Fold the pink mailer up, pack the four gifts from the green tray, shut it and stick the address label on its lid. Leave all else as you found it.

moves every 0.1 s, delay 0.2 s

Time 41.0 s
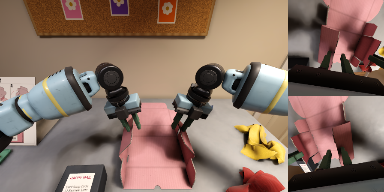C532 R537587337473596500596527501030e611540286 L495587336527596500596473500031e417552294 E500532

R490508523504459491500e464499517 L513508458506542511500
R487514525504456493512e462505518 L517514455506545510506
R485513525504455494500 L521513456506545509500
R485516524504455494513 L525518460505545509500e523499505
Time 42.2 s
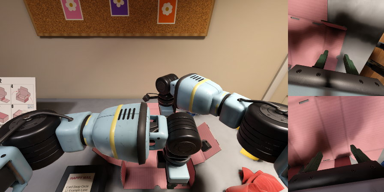C532 R526611362500600500499500600089e570551299 L526611304499600509500509400050e448555297 E500532

L500500501
hold
R500502501 L500502500
R500510501e497502500 L500509500500499500500e500501501
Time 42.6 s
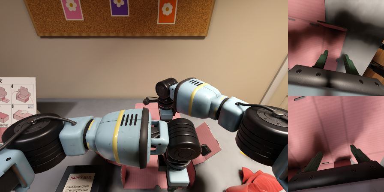C532 R527614363500600500499500600089e570553299 L526613304500600509500509400050e449558297 E500531

R500519501499500500500e495507499 L500516501
R501520501e495509499 L500518502
R500517501 L500517503
R500511500 L500511504500499499500
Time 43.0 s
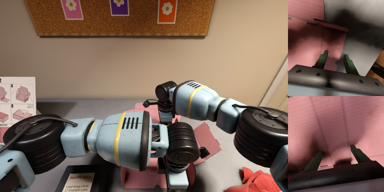C532 R527619363500600500499500600089e569554298 L526617304500600509501509400050e449558297 E500532

R500513499 L500505505
L500504509
L500503513
L499500512
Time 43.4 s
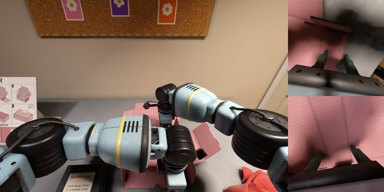C532 R527620364500600501500499600088e568556299 L527620306501600508501508400051e449561298 E500531

L499496508
L499489509
L500483511
L500480514
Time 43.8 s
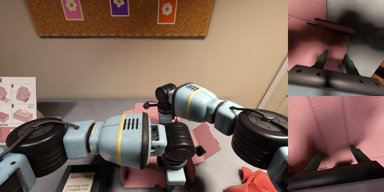C532 R527620364500600501500499600088e568556299 L527619308500600507501507400051e449561297 E500532

L499478517
L499479522
L499482524
L499491518
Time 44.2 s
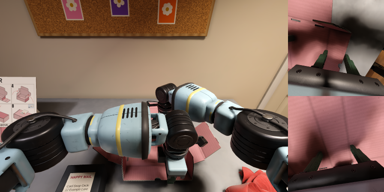C532 R527620364500600501499499600088e567556299 L527611311500600507501507400052e450557298 E500532

L499498512
hold
hold
L500503496
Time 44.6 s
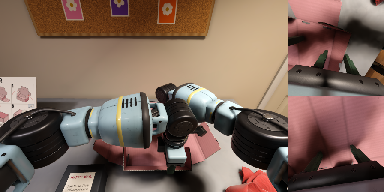C532 R527620364500600501499499600088e567556299 L527607315500600507501507400051e450554298 E500531

L501504486502499500506e498499500
L502511484e499502500
L501518487500500500509
L500524493
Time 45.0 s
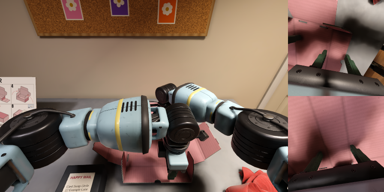C532 R527621364500600501499499600088e568556299 L527608310500600508502508400057e450554298 E500532

L500523500
L500515507500500497500
L500503511501500494496
L499491510500500489500
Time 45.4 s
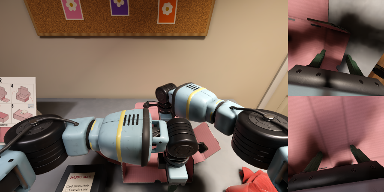C532 R527620364500600501499499600088e568555299 L527617308501600508502508400066e450559297 E500531

L500483506500500485488
L500481508499500484500
L499484515498500484485
L499490517497501484500
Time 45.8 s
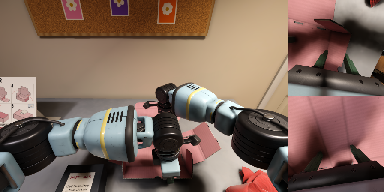C532 R527620364500600501499499600088e568555299 L527611311521597508503508400051e439561297 E500531

L499498520497501486484e480510496
L499505518496501490500
L499509515496501494477
L499509508
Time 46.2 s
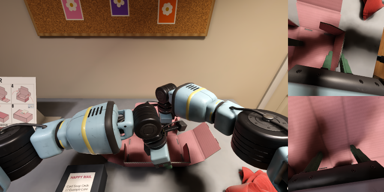C532 R527621364500600501499499600088e568556299 L527609317539592503502503400023e432564296 E500531

L500507503
L500505499
R500510498
R503497501
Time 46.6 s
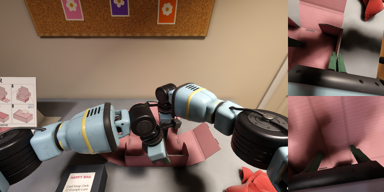C532 R527621364500600501499499600088e568556299 L527611319542591501501501400003e430567296 E500531

R509483505
R526480506500500500500
R539489502
R539498500
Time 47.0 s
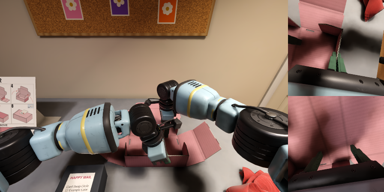C532 R532615365500600500499500600089e571553299 L527610318543591501501501400003e430567295 E500532

R527500500
R513501500
R504501500
hold
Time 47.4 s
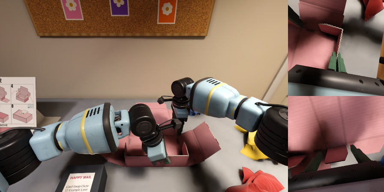C532 R544615365500600500499500600089e581553298 L527610318543590501501501400003e430567295 E500532

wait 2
R499501493e508495499
R498501487499501500500
R498501487
R499500491
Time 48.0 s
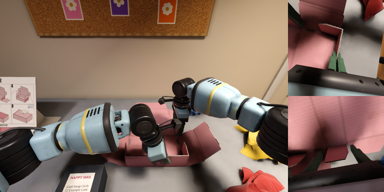C532 R544615364500600500499500600089e583552297 L527610318543590501501501400003e430567295 E500531

R500498493
R500496494
R499493493
R499491491
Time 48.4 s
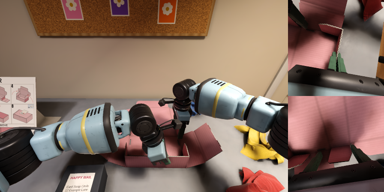C532 R543614361500600501500499600091e587551297 L527611318542591500500500400003e430567295 E500532

R500489487
R499488484
R499489480
R499491477
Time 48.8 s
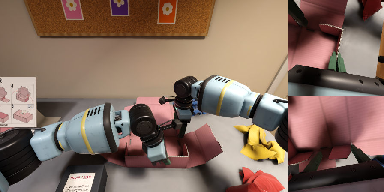C532 R543609358500600502500498600092e590548296 L527611318542591499500500400003e430567295 E500531

R500495475
R499498475497500500494
R499503475e514497494
R500507476496499500495
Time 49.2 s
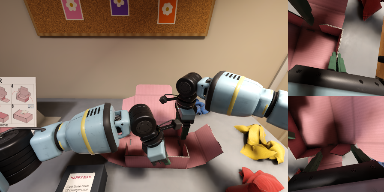C532 R543604351500600502500498600091e597545294 L527611318543590499500500400003e430567295 E500531

R500511478496499500500
R500514483496500500496 L500505504
R500516489
R501516495496500500488
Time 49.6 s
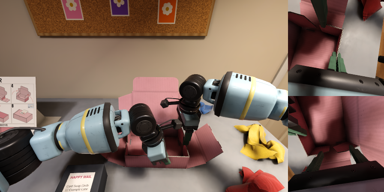C532 R543602342500600503500497600082e603543291 L527610318543590500500500400003e430567295 E500532

R501515499
R501513501497500500495
hold
L500505503500498500517
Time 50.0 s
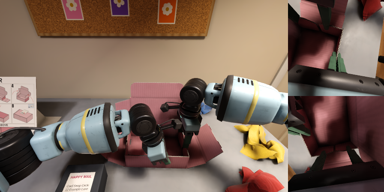C532 R543604339500600502500498600065e604544291 L527610318543590500500500400003e430567296 E500531

hold
hold
hold
L500497502
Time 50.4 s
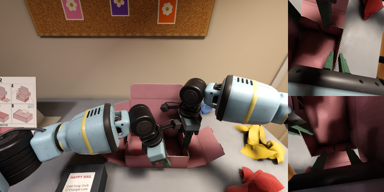C532 R543604339500600501500499600061e604544291 L527611318543590500501499400020e430568295 E500531

L499479502
L495460504500497500500
L477459512501486499500e479476500
L456470520501474499503e458481493
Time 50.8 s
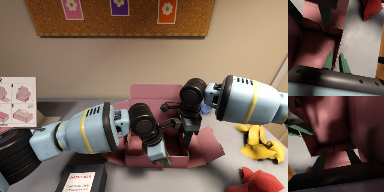C532 R543604339500600502500498600060e604544291 L527605318543590501502500400020e429563296 E500532

L442481524502467498500e449488487
L437487526502465498505e450493483
L436489527502464498500e452494480
L435491526502463498500e458494479
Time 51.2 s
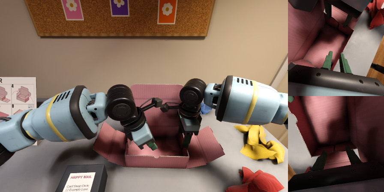C532 R543604339500600502500498600060e604544291 L510594325542589517534502406023e415558293 E500531

L434494526502463498500e462495478
L434497525502464498506e468497479
L433501525502464498500e471500479
L433506524502465498505e476503480
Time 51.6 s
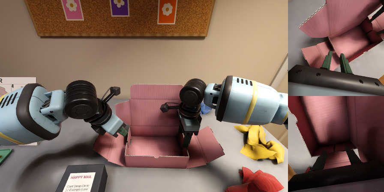C532 R543605339500600502500498600060e604544291 L482590336529587539578502437025e396556284 E500531

L437514522502467498500e479505481
L445521519501471499504e485506485
L467527512500482500500
L489526505
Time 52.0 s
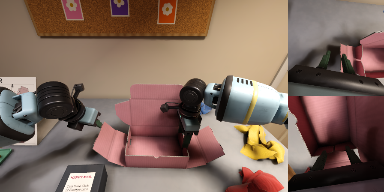C532 R543604339500600502500498600060e604544291 L451593346506585553599500490040e384557274 E500532

L500519502500499500500
L501507502
hold
L501501501
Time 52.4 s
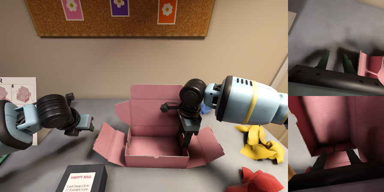C532 R543605339500600502500498600060e604544291 L445601348500585553600499501040e383561273 E500531

hold
hold
L501502502
L501502503
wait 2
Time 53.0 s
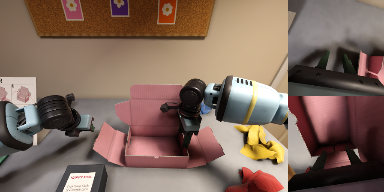C532 R543605339500600502500498600060e604544291 L445602348500585553600499500040e384561273 E500531

hold
L514503501500501501500
L528504501500503501505
L531499501
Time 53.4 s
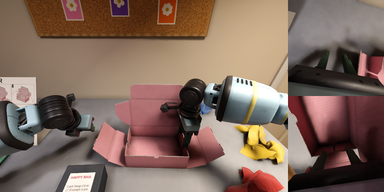C532 R543605339500600502500498600060e604544291 L446602348500585553600499500040e384561273 E500532

L526490501500500500510
L528484501e519491517
L534483501e523489519
L537485501
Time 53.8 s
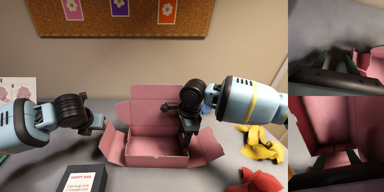C532 R543605339500600502500498600060e604544291 L458599348501584554600500498055e390562279 E500531

L538489501499500500511
L537496501
L536501501500500500510
L534507501
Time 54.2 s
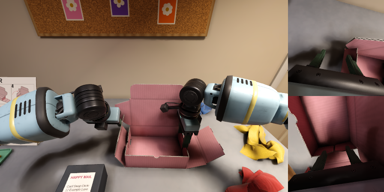C532 R543604339500600502500498600060e604544291 L473593348501585553600500498066e401558287 E500531

L531511501e525503510
L527514501e522503508
L524515501500501500500
L517518501
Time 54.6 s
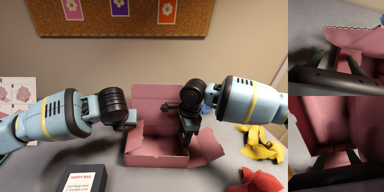C532 R543604339500600502500498600060e604544291 L487595347501585553600500499075e413559292 E500531

L510520501
L507520501
L505520502500500500492
L504521502
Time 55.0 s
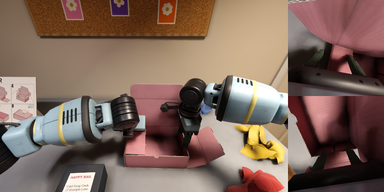C532 R543604339500600502500498600060e604544291 L493602347501585553600500498076e419562294 E500531

L502520502499500501480
L499519502
L496517502500500500487e496505498
L493512501
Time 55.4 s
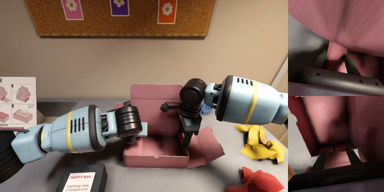C532 R543604339500600502500498600060e604544291 L495611347501585553600500498054e421567294 E500531

L494507501500501500482
L491502502
L493501502499500500490
L495501502499499500490
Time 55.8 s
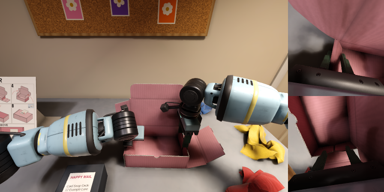C532 R543604339500600502500498600060e604544291 L492613347501585553600500498026e419568293 E500531

L498500502500500500490
L499500502500500501492
L500501502500500501494
R501512500 L501501501500500500495
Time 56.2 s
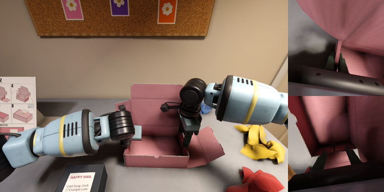C532 R543604339500600502500498600060e604544291 L490613347502585553600500498010e417568292 E500531

L501501501500500500495
hold
hold
L501502502500500501509
L501504502
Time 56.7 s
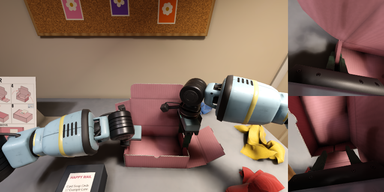C532 R543604339500600502500498600060e604544291 L490613347502585553600499498009e416568292 E500531

L501508501
L501513501
L501518501
L501519501
